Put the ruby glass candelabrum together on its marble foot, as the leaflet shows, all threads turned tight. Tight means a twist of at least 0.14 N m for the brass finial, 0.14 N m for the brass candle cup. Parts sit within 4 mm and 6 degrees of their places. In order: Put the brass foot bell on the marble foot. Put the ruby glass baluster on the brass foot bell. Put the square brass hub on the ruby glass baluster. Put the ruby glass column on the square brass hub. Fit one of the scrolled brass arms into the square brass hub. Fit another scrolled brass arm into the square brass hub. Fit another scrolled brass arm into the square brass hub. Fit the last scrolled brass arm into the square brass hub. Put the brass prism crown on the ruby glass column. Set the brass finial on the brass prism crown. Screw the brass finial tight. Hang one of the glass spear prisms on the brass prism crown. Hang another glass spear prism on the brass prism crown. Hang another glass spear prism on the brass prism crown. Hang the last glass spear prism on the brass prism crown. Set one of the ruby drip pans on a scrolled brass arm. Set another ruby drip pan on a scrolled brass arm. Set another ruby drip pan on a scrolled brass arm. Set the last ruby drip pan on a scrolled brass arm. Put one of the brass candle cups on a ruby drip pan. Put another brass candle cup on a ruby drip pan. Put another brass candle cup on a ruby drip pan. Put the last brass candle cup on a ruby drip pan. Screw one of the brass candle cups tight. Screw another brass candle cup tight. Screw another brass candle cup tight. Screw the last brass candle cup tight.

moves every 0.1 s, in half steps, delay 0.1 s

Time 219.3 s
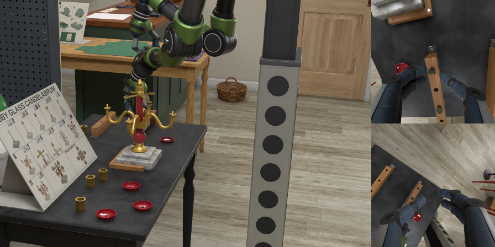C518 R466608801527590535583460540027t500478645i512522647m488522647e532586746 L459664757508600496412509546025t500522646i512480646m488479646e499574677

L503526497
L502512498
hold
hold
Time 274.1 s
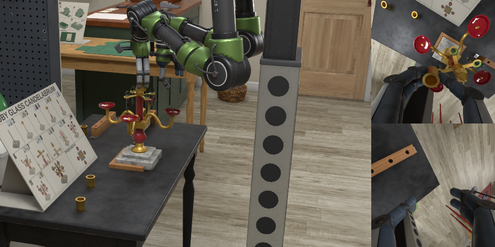C518 R491632785530588537552452571065t500458646i512540646m488540647e556584731 L472611690503600492485508599016t500516644i512482646m488483646e530584617

L623560526510520508500
L615572519512522508500
L597570513511520506500
L575558508511516504500
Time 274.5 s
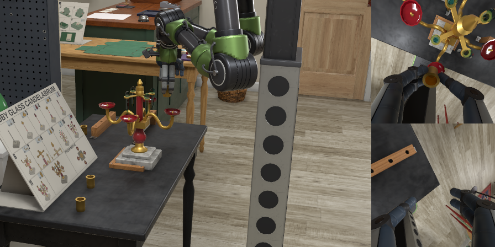C518 R492632785530588537552452571065t500458646i512540646m488540647e556584731 L491620694498600496496504600016t500516644i512482646m488483646e530579601

L548540506509510502500
L527522502504506501500
hold
hold
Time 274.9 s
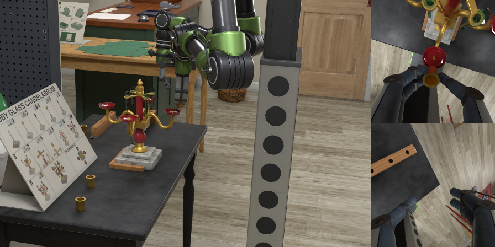C518 R491632785530588537552452571065t500458646i512540646m488540647e556584731 L499627695496600500502500600016t500516644i512482646m488483646e528578596

hold
hold
L486506501
L472510504498500502500
L462514504497500505500
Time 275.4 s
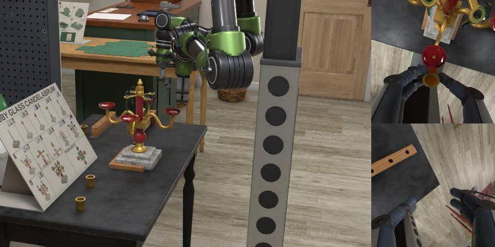C518 R491632785530588537552452571065t500458646i512540646m488540647e556584731 L498627695496600500502500600016t500516644i512482646m488483646e529578597

L462512506497500505500
L472508504
L486504501498500502500
hold
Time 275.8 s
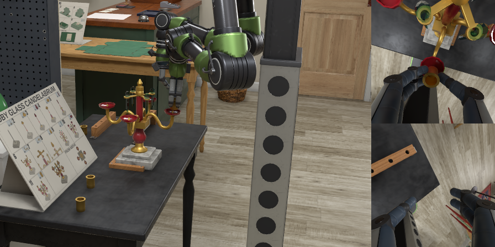C518 R491632785530588537552452571065t500458646i512540646m488540647e556584731 L492629696494600499502501600016t500516644i512482646m488483646e530579600

hold
hold
L500504500
L500508502
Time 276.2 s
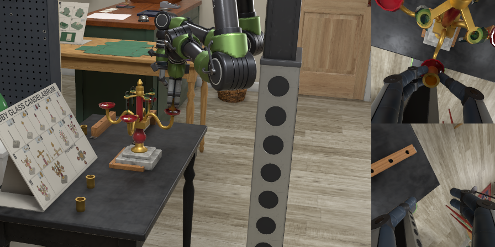C518 R491632785530588537552452571065t500458646i512540646m488540647e556584731 L492630696493600499502502600016t500516644i512482646m488483646e530579600

L500512502
L500514500
L502512500500502500500
L502508498498506500500
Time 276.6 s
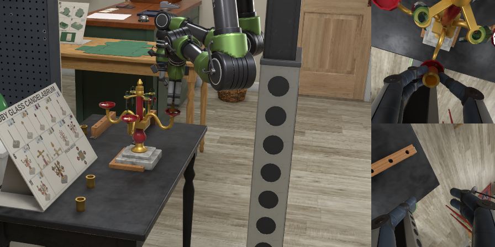C518 R491632785530588537552452571065t500458646i512540646m488540647e556584731 L492632696493600499502502600016t500516644i512482646m488483646e530579601

L502504500498520502500
L502502500498536500500
L502502500498558500500
L504502499496576501500
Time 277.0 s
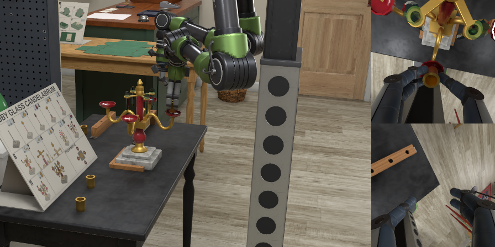C518 R492632785530588537552452571065t500458646i512540646m488540647e556584731 L492632696493600499519503598016t500516644i512482646m488483646e531580602

L504502499496588501500
L503502497496594501500
L503502497496596501500
L503502497496596501500
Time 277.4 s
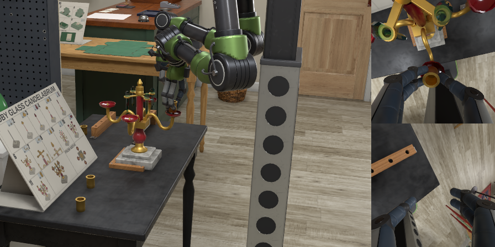C518 R492632785530588537552452571065t500458646i512540646m488540647e556584731 L493632696491600500564505577016t500516644i512482646m488483646e530582608

L503502497494596499500
L502502498494594499500
L502502498494584499500
L502502498496568499500
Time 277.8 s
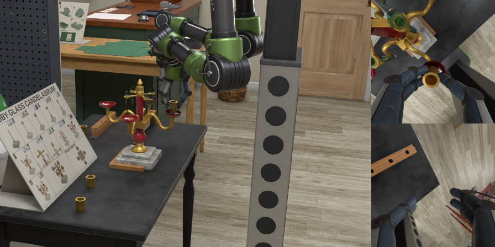C518 R491632785530588537552452571065t500458646i512540646m488540647e556584731 L493632696491600503594508534016t500516644i512482646m488483646e527584616

L502502498498544498500
hold
hold
hold
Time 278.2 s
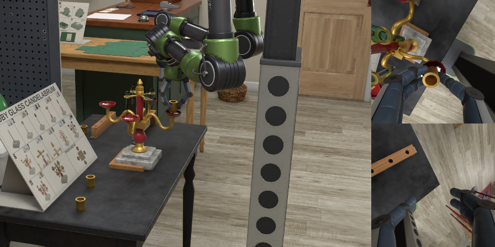C518 R491632785530588537552452571065t500458646i512540646m488540647e556584731 L493632696492600503598507516016t500516644i512482646m488483646e525585618

hold
Lt500493498i500507498m500506498
Lt500501500i500501500m500501500
L502500500t500502500i500499500m500499500
L502498500t500502500i500497500m500497500
